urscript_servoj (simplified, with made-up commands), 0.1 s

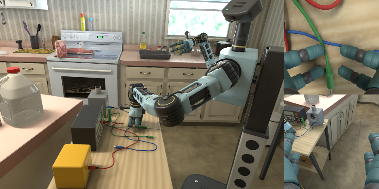R joints 21 39 27 122 -88 90 -108, 465 -270 343, 60 72 -36, 76 -65 -4, 112, tips 19 -66 131, 19 66 131, -19 66 131, -19 -66 131. L joints 49 59 -64 104 69 -85 149, 449 280 -3, 0 0 -100, 31 -95 0, 20, tips 19 18 109, 19 -18 109, -19 -19 109, -19 17 109. Torso joints 699. Base. Camera -5 1040 567, 45 -81 -39, -87 -50 4
right: servoj([0.3588, 0.6869, 0.4643, 2.1273, -1.5350, 1.5624, -1.8800])
right: rq_move(0)
right: set_thumb([0.019, -0.066, 0.131])
right: set_index([0.019, 0.066, 0.131])
right: set_middle([-0.019, 0.066, 0.131])
right: set_ring([-0.019, -0.066, 0.131])
left: servoj([0.8639, 1.0366, -1.1096, 1.8187, 1.2013, -1.4909, 2.6032])
left: rq_move(210)
left: set_thumb([0.019, 0.018, 0.109])
left: set_index([0.019, -0.018, 0.109])
left: set_middle([-0.019, -0.019, 0.109])
left: set_ring([-0.019, 0.017, 0.109])
set_torso([0.699])
set_base([0.000, 0.000, 0.0000])

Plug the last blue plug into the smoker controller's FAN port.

left: rq_move(209)
left: set_ring([-0.019, 0.018, 0.109])
set_base([0.000, 0.000, 0.0001])
